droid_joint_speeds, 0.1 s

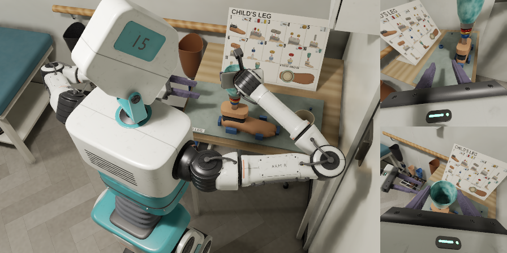R joints 90 62 -68 134 -107 66 42, 470 -117 309, 63 45 -63, 58 -81 0, 85. L joints 51 59 -70 131 -140 36 32, 463 55 150, 56 -66 -50, -77 -64 0, 54. Torso joints 375. Base. Camera -400 -527 1285, 49 35 -80, 51 -86 -7

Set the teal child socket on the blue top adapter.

[0.02, 0.00, -0.03, -0.02, 0.01, -0.02, -0.01, 0.38, 0.01, -0.01, 0.00, -0.01, 0.01, 0.00, -0.01, 0.58, -0.001, 0.000, 0.000, 0.00]
